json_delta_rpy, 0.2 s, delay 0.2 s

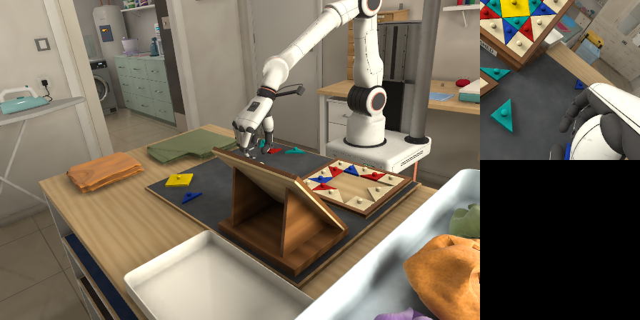R 595 -44 58, 0 1 -100, 100 10 0, 11, tips 25 43 155, 25 90 157, 8 61 105, -14 57 94, -30 56 85. Base. Camera 1251 775 510, -53 -75 -40, -79 61 -10

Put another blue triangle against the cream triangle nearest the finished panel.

{"arm": {"position": {"x": 1.3, "y": -18.2, "z": -11.6}, "rotation": {"roll": 0.0, "pitch": -0.1, "yaw": 1.5}}}
